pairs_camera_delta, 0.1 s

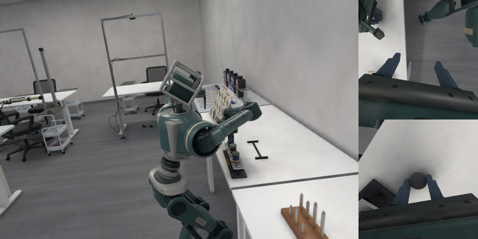R 344 154 1698, 12 94 32, 46 -34 82, 38. L 126 -79 1711, 10 94 31, -99 5 16, 80. Base. Camera 747, -11 -94 -32

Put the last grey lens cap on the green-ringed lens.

R: position x=-6 y=-32 z=-18 rotation rx=-0.1 ry=-1.6 rz=+0.0 grip=-37 | L: position x=+0 y=+0 z=+0 | base forward=+0 left=+0 turn_left=+0.0
